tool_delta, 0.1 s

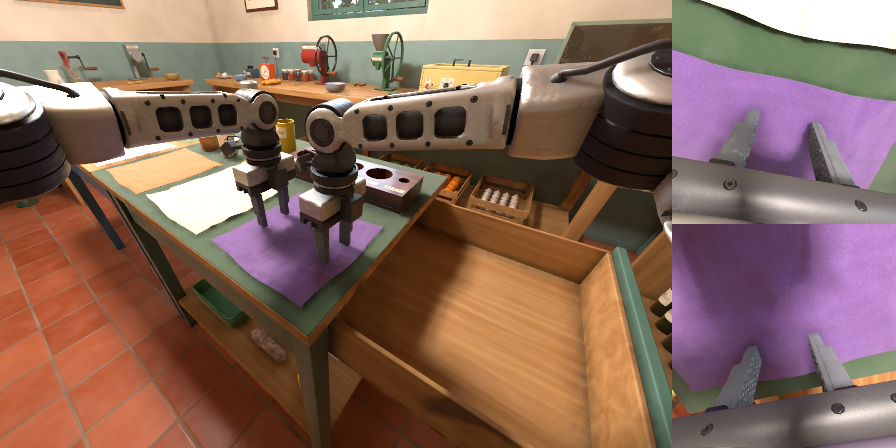R -2 295 343, 0 100 0, 63 0 78, 50. L -135 295 449, 0 100 -1, 62 0 78, 50. Base. Head 3 36. Camera 1115, 0 58 81, 100 0 0

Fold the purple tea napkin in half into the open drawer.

R500500502 L500500503 B500500500
